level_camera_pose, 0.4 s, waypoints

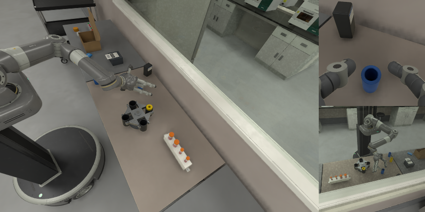R -63 681 723, 52 55 66, 79 0 -62, 50, tips 0 -38 176, 30 124 157, 0 36 178, -30 125 157. Camera 788, 9 79 60, 99 -11 0
R484670431552555566579500438050t500500500i500500500m500500500r500500500

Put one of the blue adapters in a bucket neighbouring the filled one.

R484671431552555566579500438050r500499500
